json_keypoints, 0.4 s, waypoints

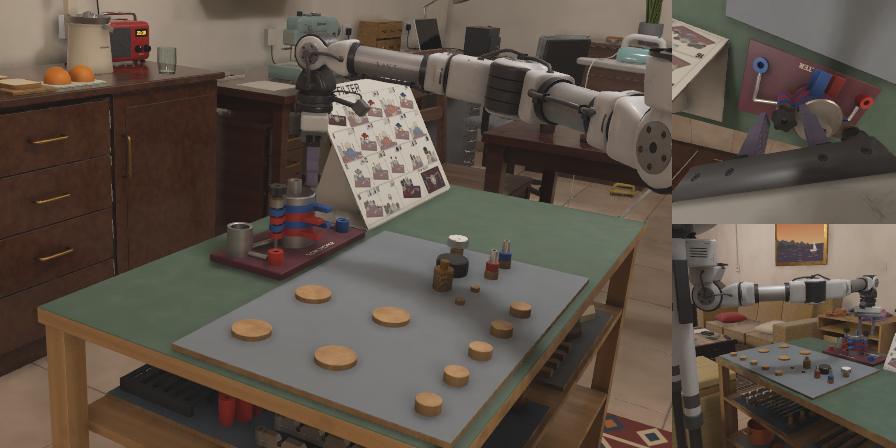R 915 -98 130, 0 0 -100, -67 74 0, 43. Base. Camera -31 969 497, 61 -73 -31, -76 -65 6
{"arm": {"points": [915.5, -97.8, 249.7, 936.3, -121.5, 129.8, 894.3, -74.9, 129.7]}, "base": [0.0, 0.0, 0.000]}

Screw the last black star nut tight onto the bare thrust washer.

{"arm": {"points": [915.1, -98.0, 249.7, 946.6, -97.2, 129.7, 884.0, -99.6, 129.7]}}
